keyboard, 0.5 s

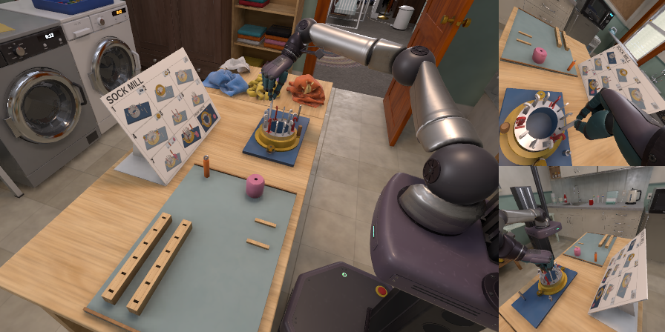R 113 457 873, -5 100 -3, -82 -6 -57, 0, tips 16 39 124, 16 53 126, 6 45 63, -10 43 56, -22 42 51. Base. Camera 624, 5 67 74, 100 -7 0

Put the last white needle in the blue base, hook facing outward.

> a1 f7 s1 k2 q2
